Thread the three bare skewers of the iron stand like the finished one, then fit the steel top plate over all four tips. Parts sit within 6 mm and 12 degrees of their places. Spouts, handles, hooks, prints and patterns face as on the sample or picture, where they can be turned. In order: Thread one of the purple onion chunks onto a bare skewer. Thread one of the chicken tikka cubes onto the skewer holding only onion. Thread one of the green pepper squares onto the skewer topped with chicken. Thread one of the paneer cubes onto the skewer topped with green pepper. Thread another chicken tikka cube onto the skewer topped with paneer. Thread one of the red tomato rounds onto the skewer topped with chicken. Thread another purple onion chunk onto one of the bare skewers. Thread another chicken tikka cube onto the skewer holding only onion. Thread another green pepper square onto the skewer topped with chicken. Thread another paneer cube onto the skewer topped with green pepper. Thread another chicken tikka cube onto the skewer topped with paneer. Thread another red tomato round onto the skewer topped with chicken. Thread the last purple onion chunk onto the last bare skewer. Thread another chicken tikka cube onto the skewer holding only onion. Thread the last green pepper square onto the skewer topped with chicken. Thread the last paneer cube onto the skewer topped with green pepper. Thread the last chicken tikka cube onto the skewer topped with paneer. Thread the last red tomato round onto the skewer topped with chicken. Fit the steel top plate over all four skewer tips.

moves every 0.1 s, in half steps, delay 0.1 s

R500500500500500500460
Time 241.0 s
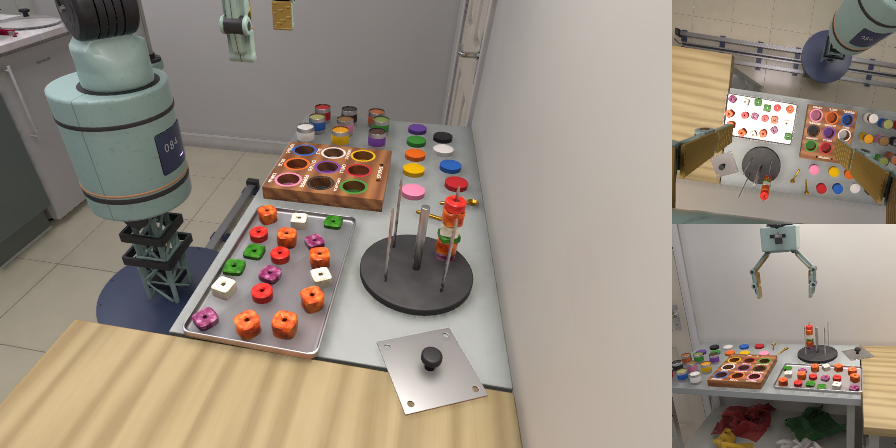C536 R475539416500600500518500598176e403391486

R499508496500494500460
R499520488500488500460
R500538476500478500500
R500556466500470500460
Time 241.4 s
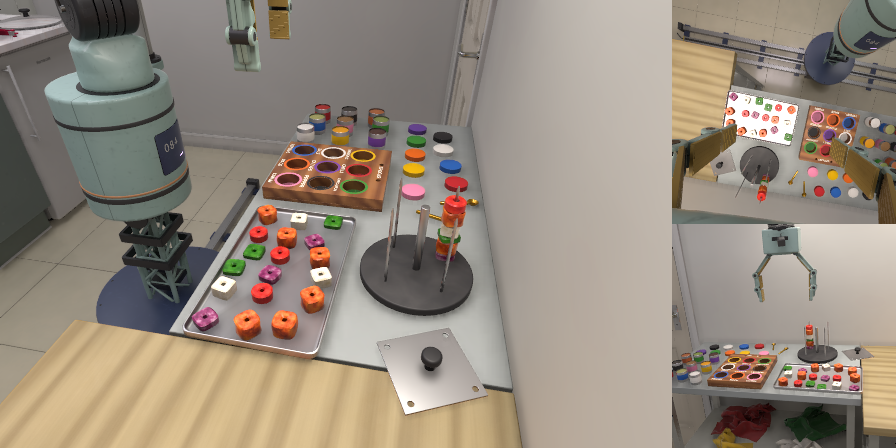C536 R475542415500600500511500599159e404392484

R500570458500466500460
R499576457500466500460
R498576455497466500460
R498576455496466498460
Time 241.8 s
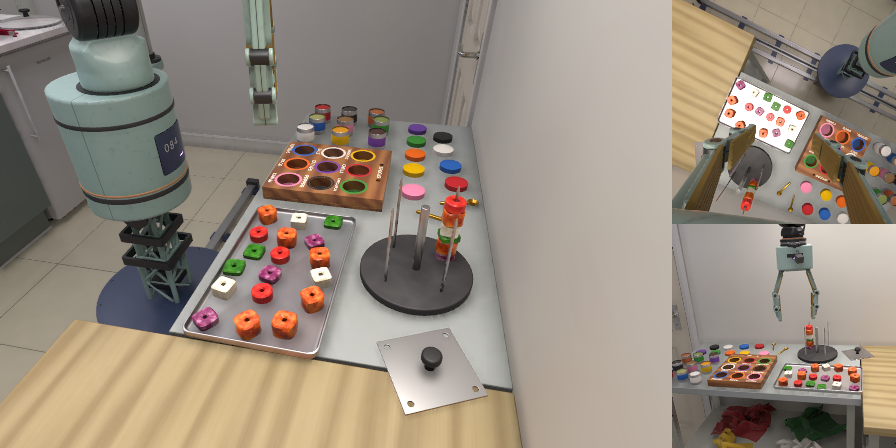C536 R475559404499600501482499598094e413399470

R499576457497466500460
R499576457497464500462
R500576458497464500500
R499576460496466498500
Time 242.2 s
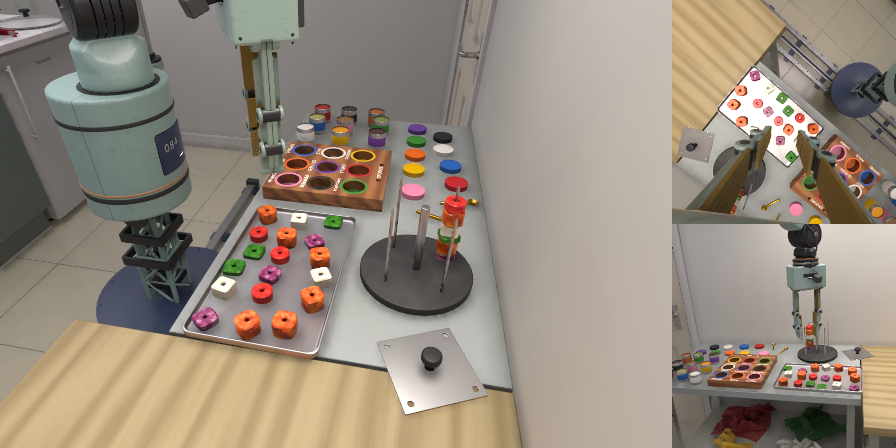C536 R475575395499600501457498590042e421408457

R499578460498466497500
R497578461499466498500
R498578462497466500500
R500580466496464498500
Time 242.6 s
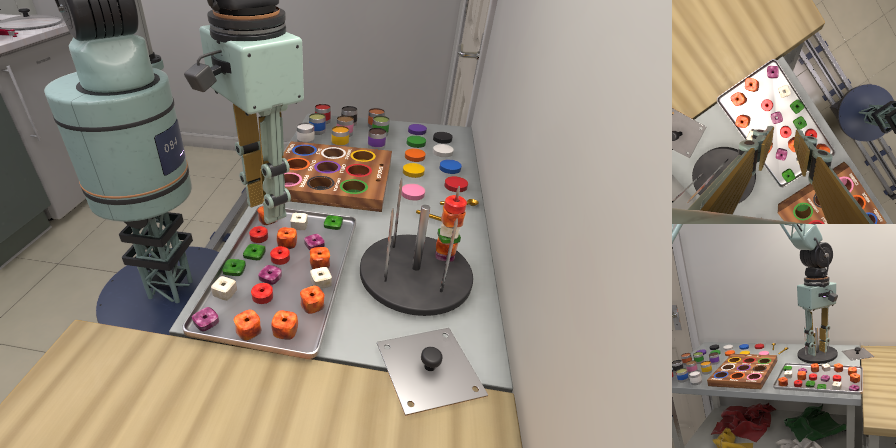C536 R475590388499600502437498578042e426415448

R501574473496464498500
R499562481496466498500
R500544490497470500500
R499530496497476500500
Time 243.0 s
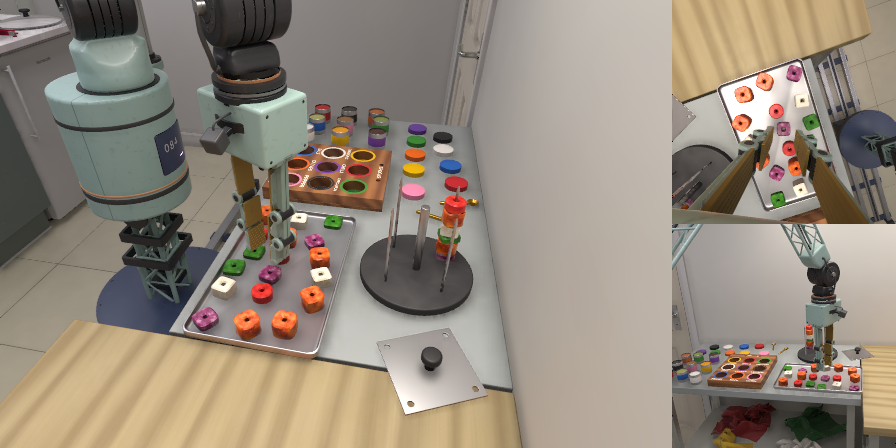C536 R475605383500600501419499559042e431425437

R500516497497484500500
R500508500
R500504500
hold
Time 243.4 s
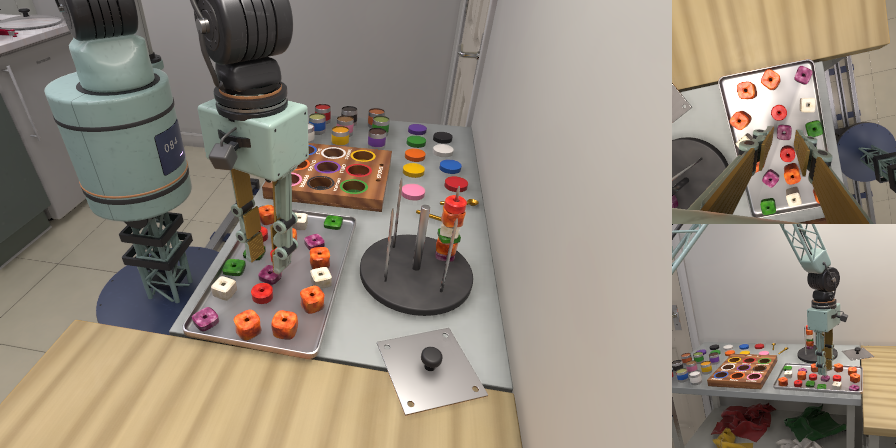C536 R475609382500600500414500551042e433427435

hold
R500504500500498500500
R501520502500494500500
R501536502500492500500
R500536500
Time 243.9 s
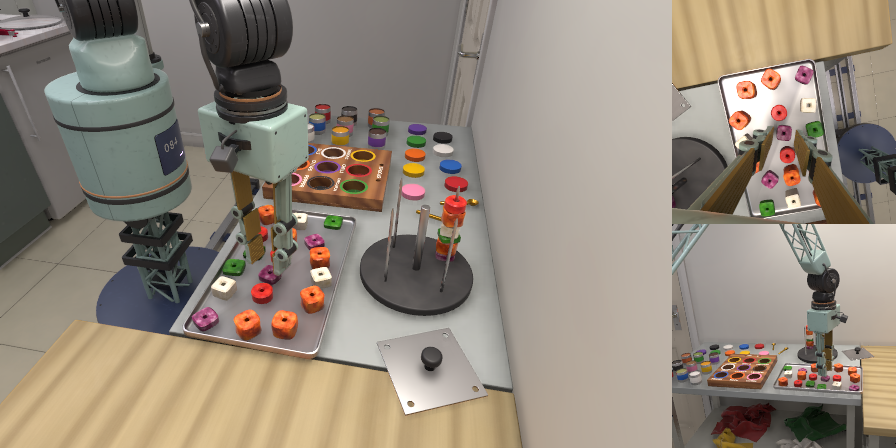C536 R475612382500600500413500548042e435430433

R500524500
R500512500
hold
hold
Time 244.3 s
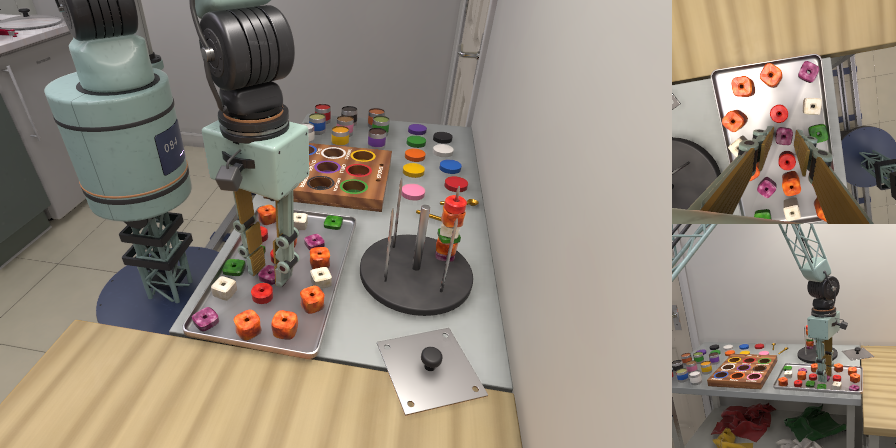C536 R475616382500600500412500547042e436432432

R500500500500500500485
hold
R500500500
hold
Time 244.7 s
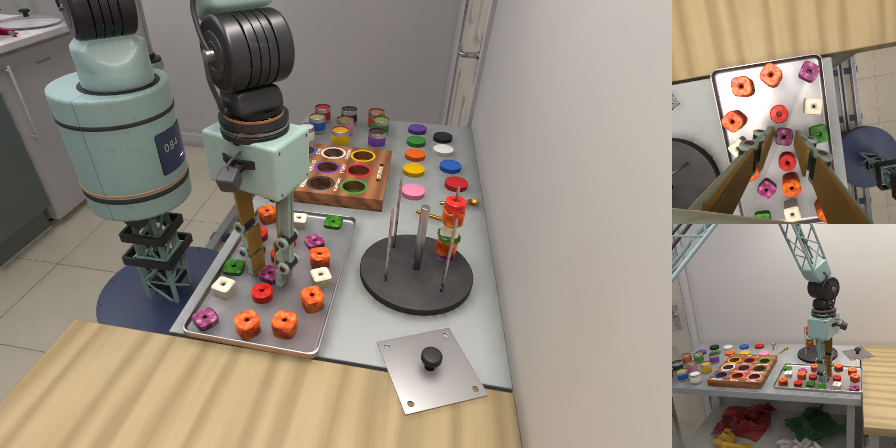C536 R475617382500600500412500547038e436432432

hold
hold
hold
R500500500500500500496
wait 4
R500484500
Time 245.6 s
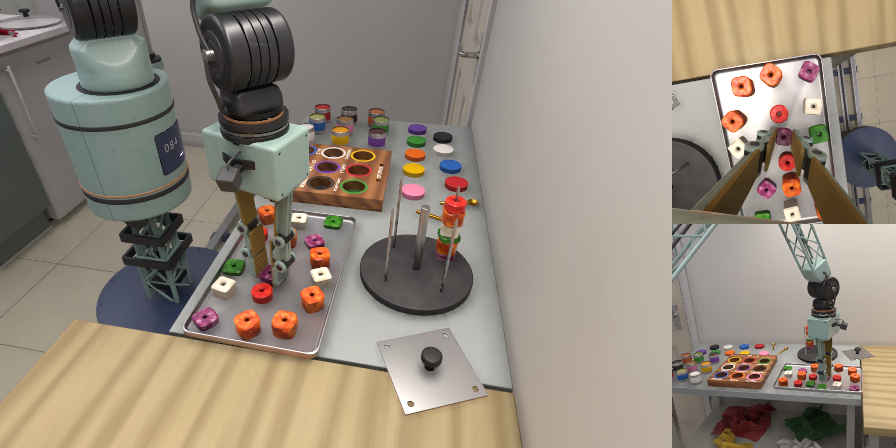C536 R475616382500600500412500547029e436432432

R502468499500502500500
R509450499500508500500
R522442497500518500500
R538434495500528500500
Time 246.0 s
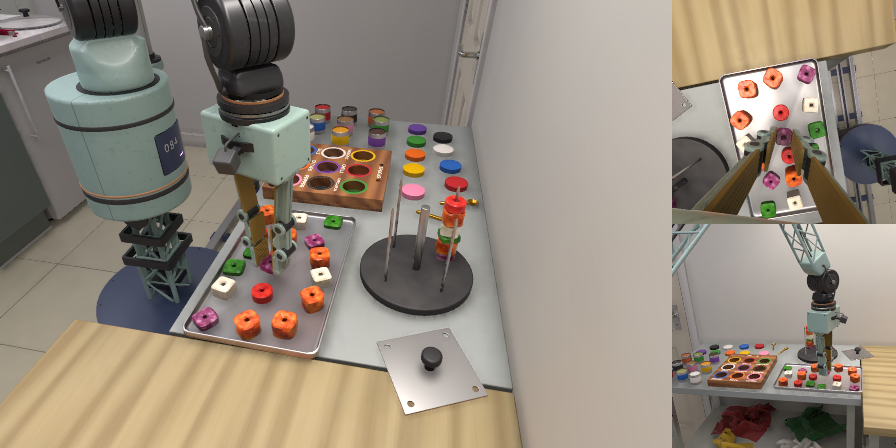C536 R477607382500600500415500553029e434427436

R553432492500534500500
R562434491501538502500
R566438490502538499500
R570444488500538497500
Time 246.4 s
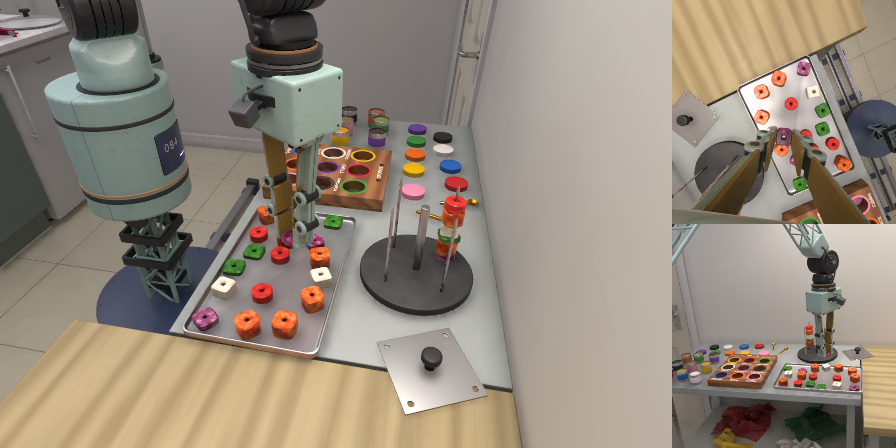C536 R490593380499600500433500574029e435424442

R571444490500538497500
R575450489500538500500
R577454488500540500500
R581460487499538498500
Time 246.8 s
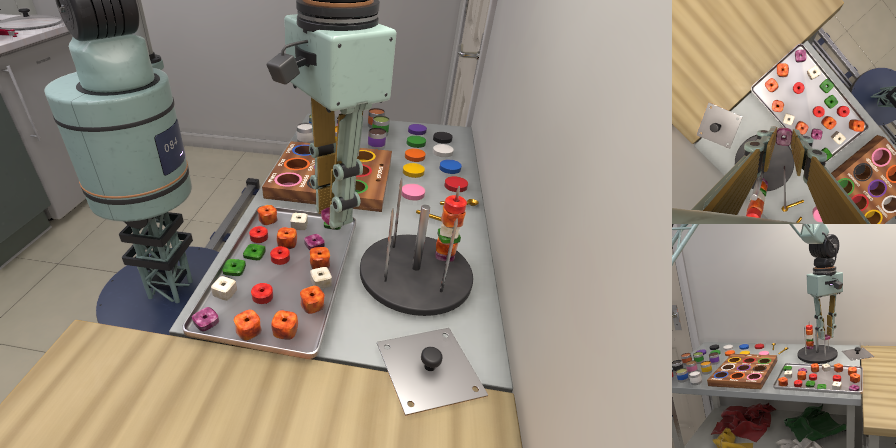C536 R503582378499600500454499589029e439424445

R584464488499538498500
R586470487499538498500
R587476485500538497500
R589486487499538496500
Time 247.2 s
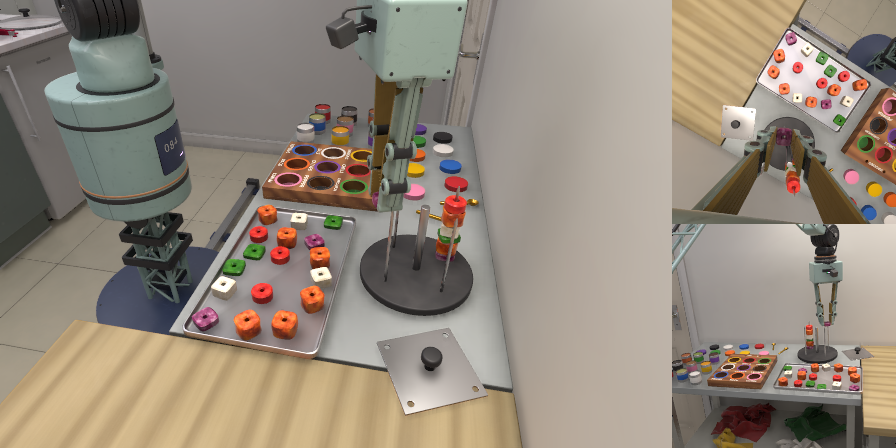C536 R521574376498600500481499598029e447429445

R589494487498538497500
R580504488498538497500
R564510490499538498500
R544512494499532496500
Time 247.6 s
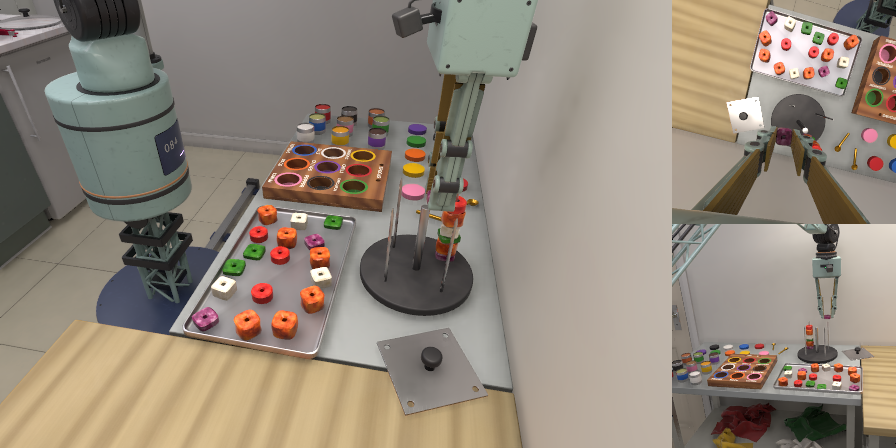C536 R540573373498600501514500599029e459441443

R528514495498524497500
R512512496498512497500
R506508498499504498500
hold
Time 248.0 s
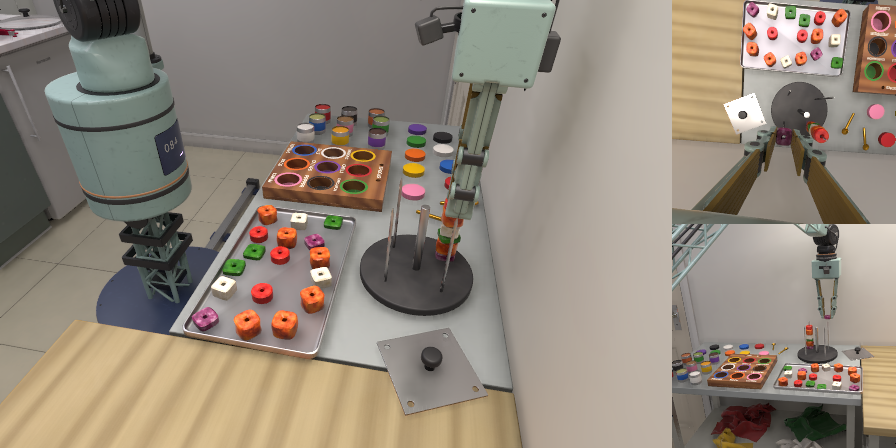C536 R544575373500600500525500597029e461444442

R500502500
hold
hold
R500508500
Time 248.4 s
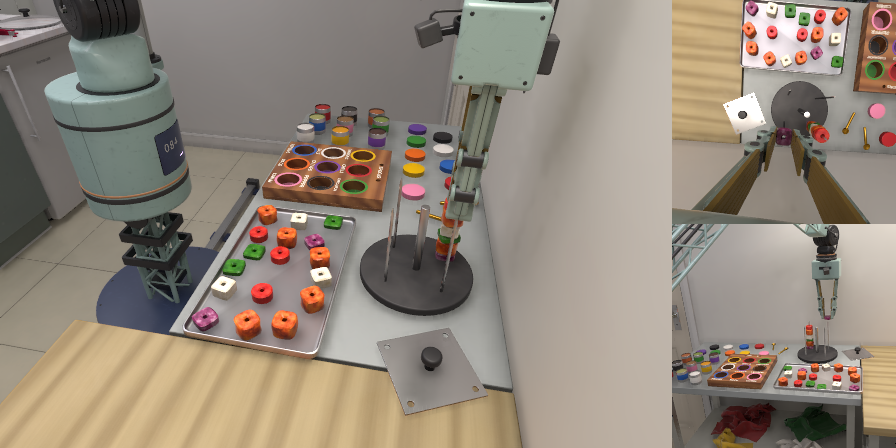C536 R544576373500600500525500597029e461444442

R502518499
R502526499
R500528500
R500544500
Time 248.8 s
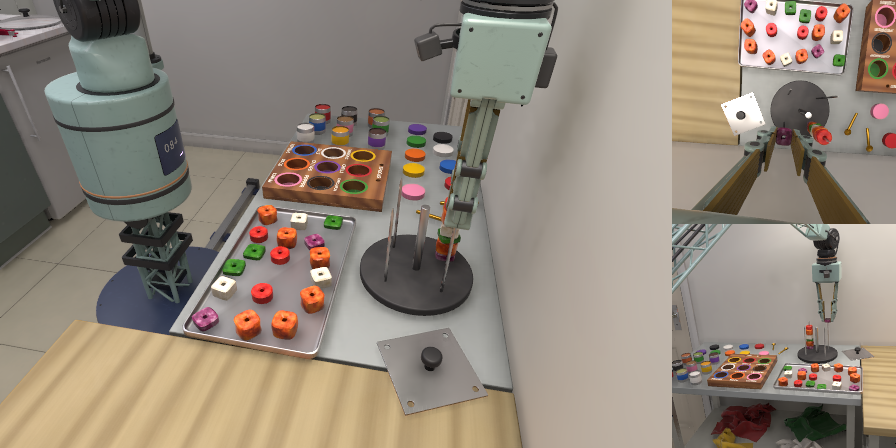C536 R544580373499600500525500597029e462446441

R500568500
R500590500
R500596500
R500598500
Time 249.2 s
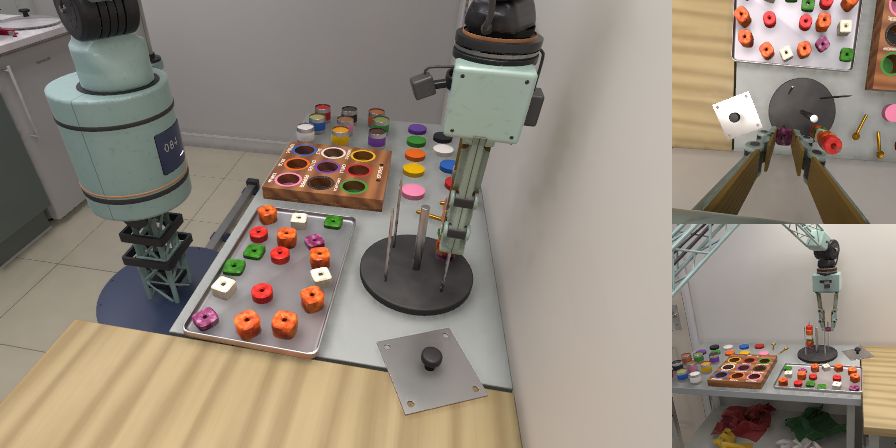C536 R544595372499600500525500597029e466452438

R500596500
R500586500
R500572500
R500548500
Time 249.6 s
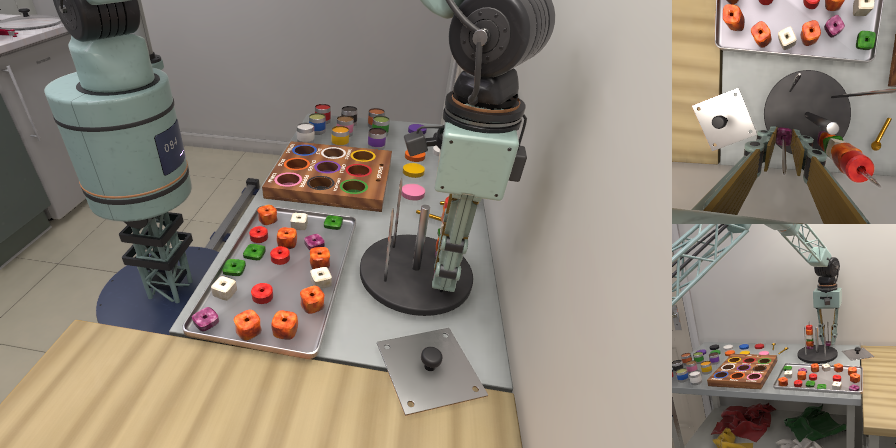C536 R544610372499600500525500597029e469459435

R500528500
R500514500
hold
hold
R500508500500500500513
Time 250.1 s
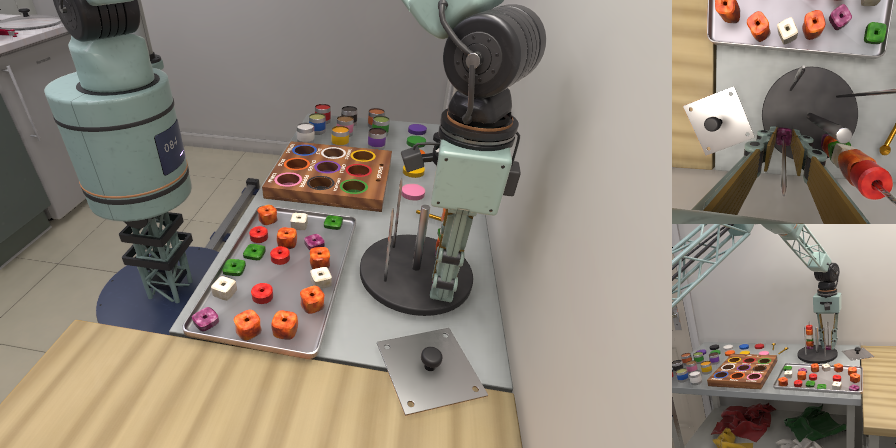C536 R544614372500600500525500597029e470461434

hold
hold
hold
hold
hold
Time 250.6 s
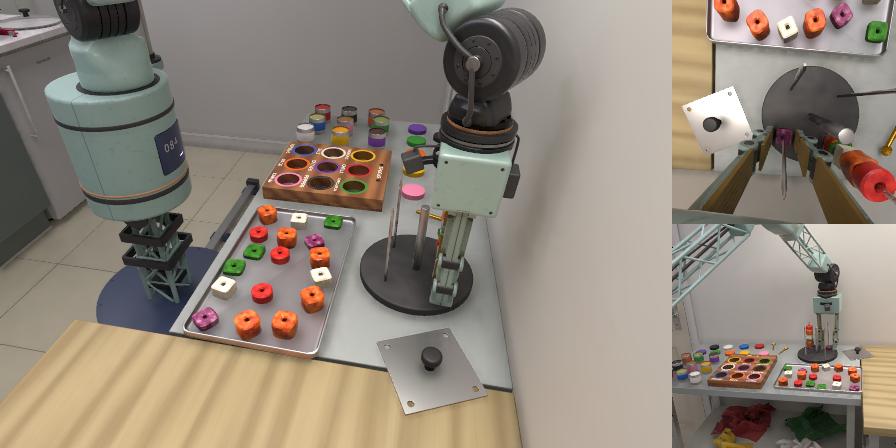C536 R544614373500600500525500597042e471462434

R502494499
R502482499
R500462500
R498440501
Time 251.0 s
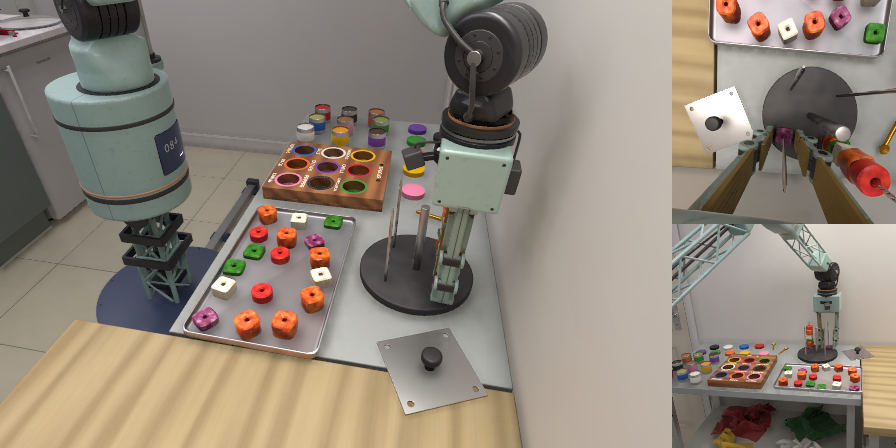C536 R544612372500600500525500597042e470461435

R500426500
R500418500
R500420500
R500418500
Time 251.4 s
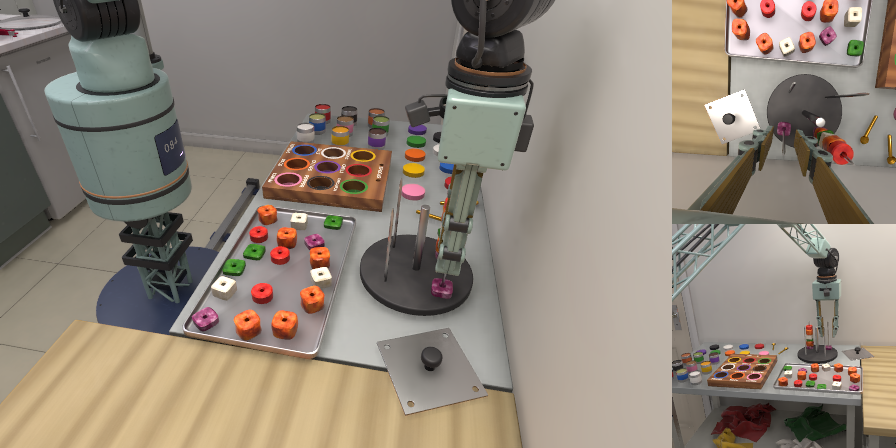C536 R544596372500600499525501597042e466453438

R498422501501506502500
R493428505501514502500
R480440509503522500500
R462452519502530499500
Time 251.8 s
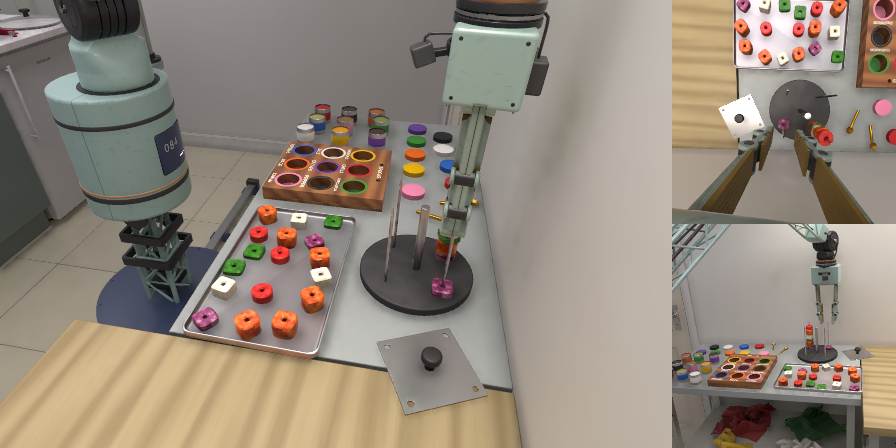C536 R543580373500600499532500595042e462445441

R443468527500536500500
R434482534501536502500
R430496536501536502500
R429506537501538502500
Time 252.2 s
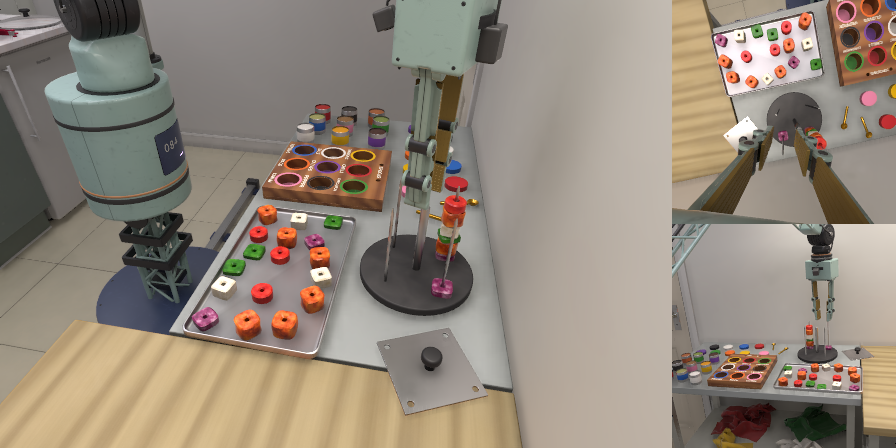C536 R531574379501600499555500583042e453433447

R427512539502538503500
R429520537502536503500
R430524536502536503500
R430528536504536502500
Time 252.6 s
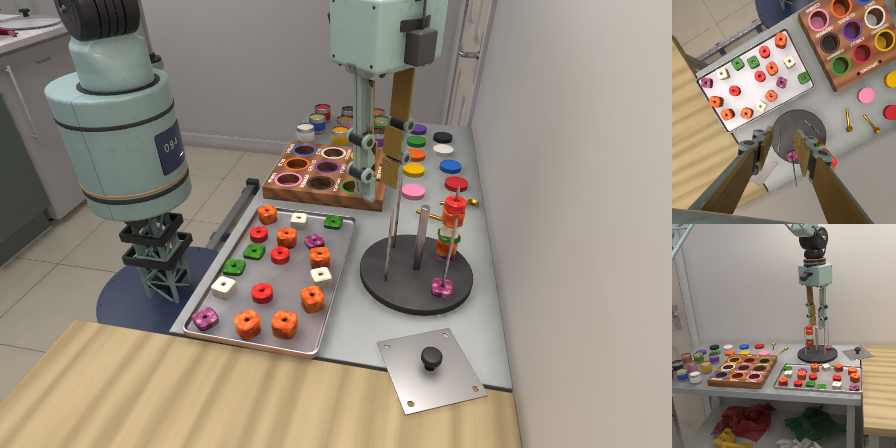C536 R515577387501600499576500565042e444423451

R432530532504536502500
R432534532502536503500
R438538533502536503500
R438542533501536502500
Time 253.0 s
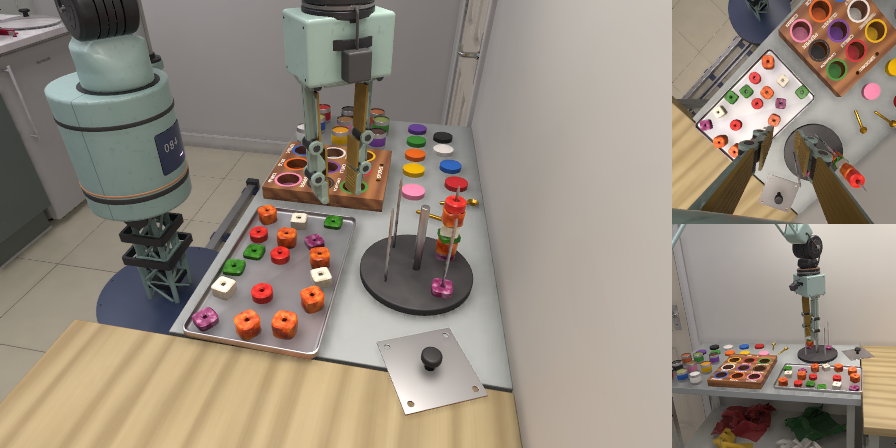C536 R501584394501600500591499541042e438418453

R438546531501536502500
R440548529501536502500
R446552528502536503500
R452556526502536503500
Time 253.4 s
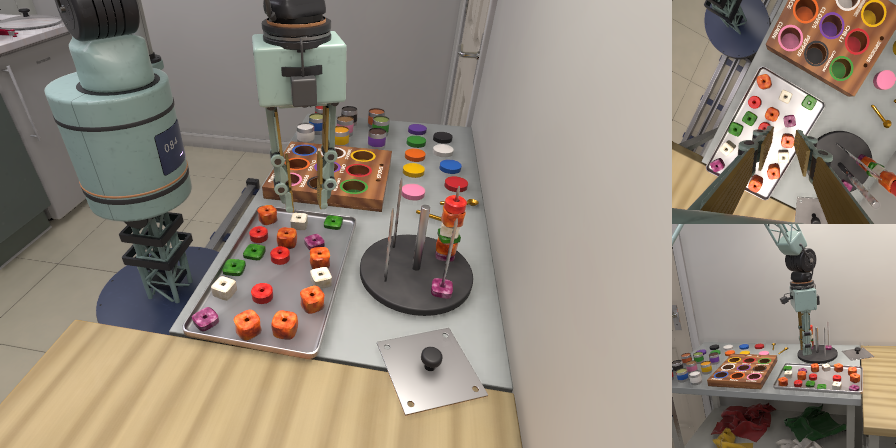C536 R486596402501600500599499511042e435417452

R460554520501536502500
R471546515501536502500
R484534509501534502500
R492524503500526503500
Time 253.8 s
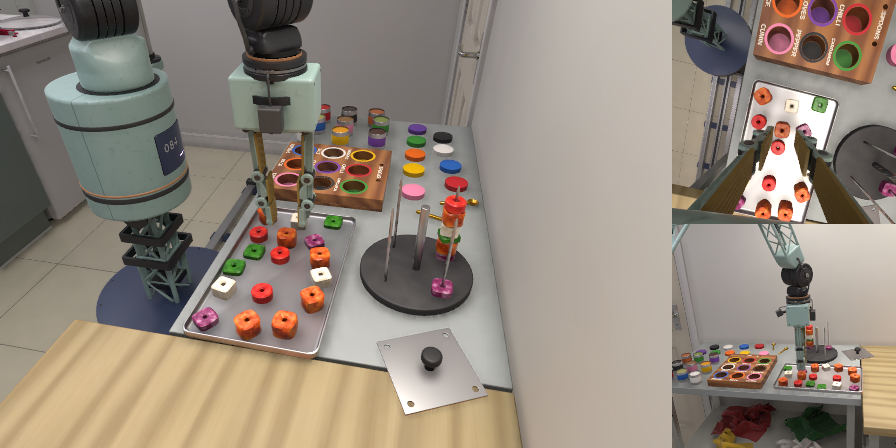C536 R480605405501600500599499488042e436420449

R497516500498516501500
R500510500500508500500
hold
R500502500
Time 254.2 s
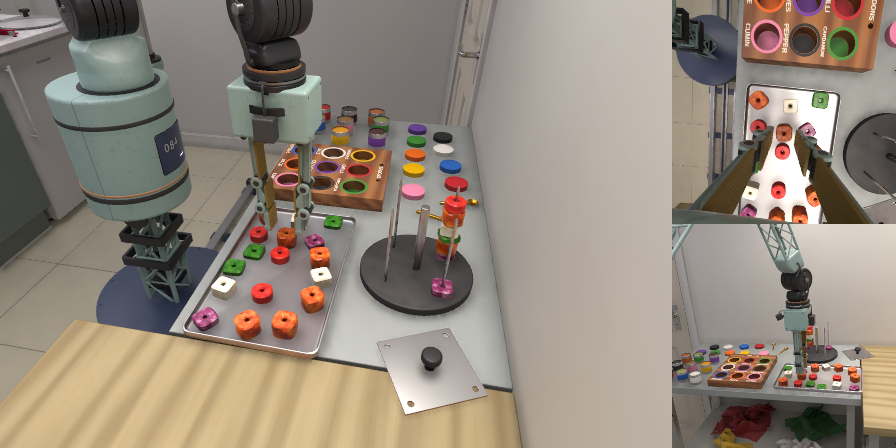C536 R480608405500600500597500477042e438422447

R498500501500500500500
R500500500
hold
R500504500500494500500
R500510500500484500500
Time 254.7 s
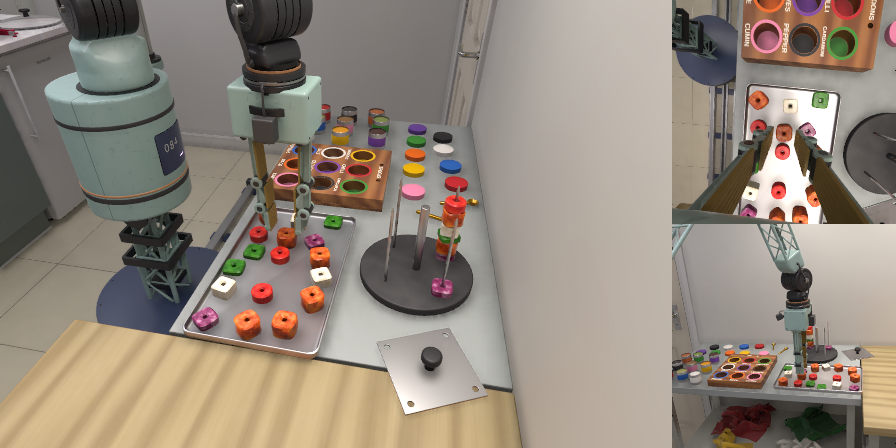C536 R480608405500600500597500477042e438422447

R500514500500482500500
R500518500
R500516500
R500514500
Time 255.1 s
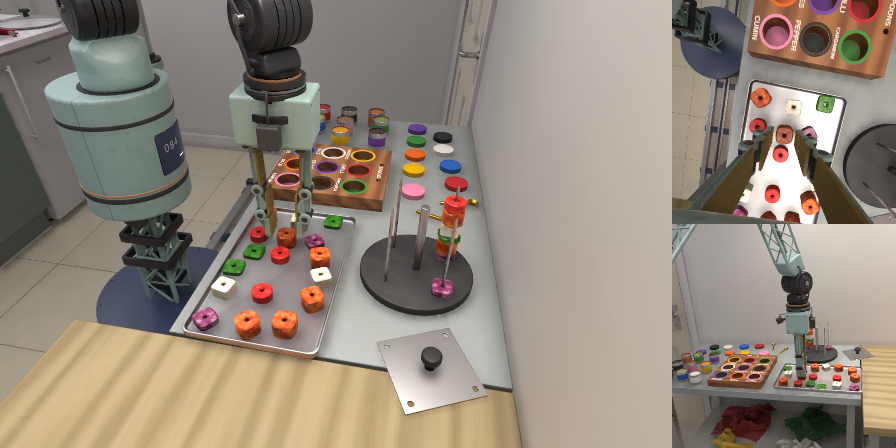C536 R479612405500600500599500486042e439424446

R500508500
R500504500
R500502500
R500502500500500500487
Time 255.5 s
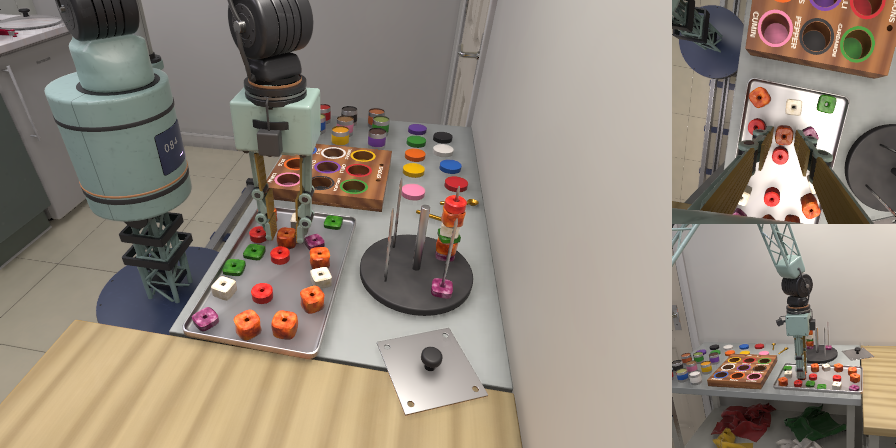C536 R480613405500600500599500486042e440425445

hold
hold
hold
hold
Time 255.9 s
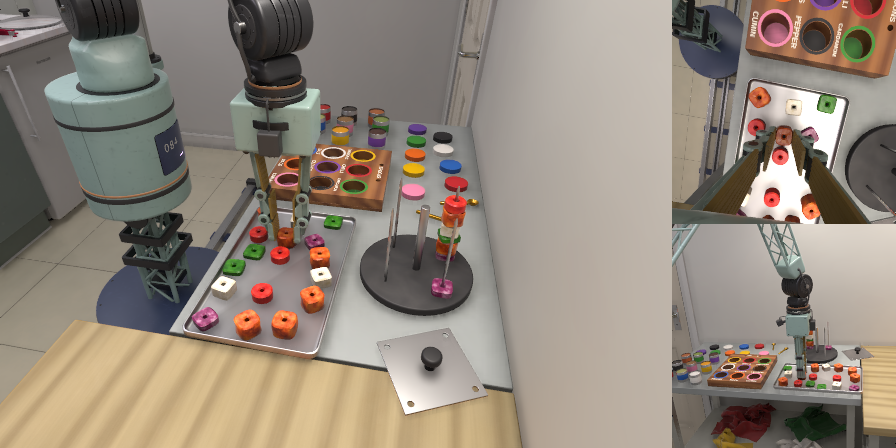C536 R480614405500600500599500486032e440425445

R500498500500500500496
hold
R500500500
hold
hold
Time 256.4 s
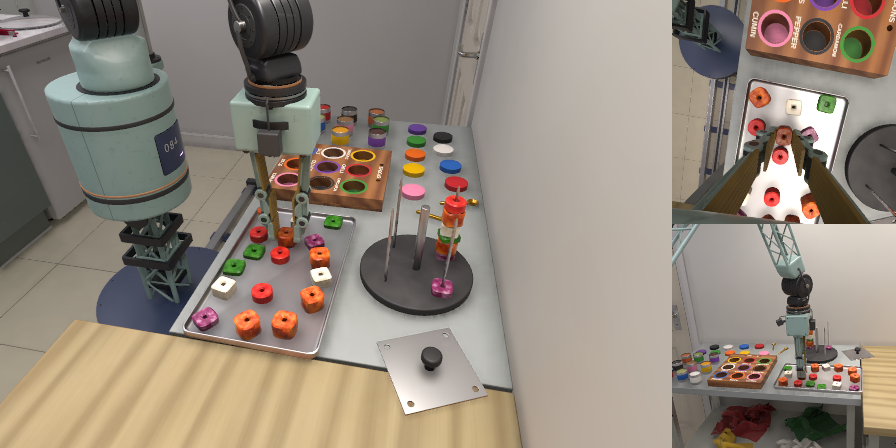C536 R480613405500600500599500486031e440425445

hold
R500486500
R500470500500498500500
R504446499500492500500
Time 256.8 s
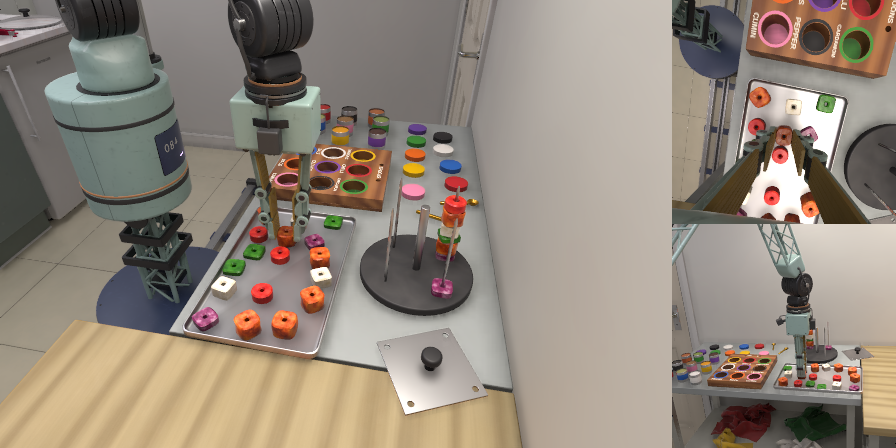C536 R480612405500600500599500486031e440424445

R513432494500482500500
R524426488501472502500
R538430481501466502500
R549436476501464502500
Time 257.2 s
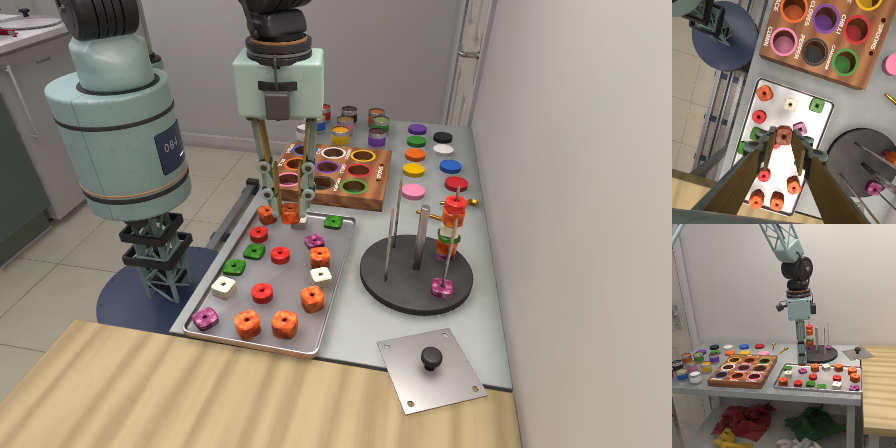C536 R483597403500600500600500502031e435417452

R555440471500462500500
R560448468499462498500
R565454467499462498500
R566460466499462498500
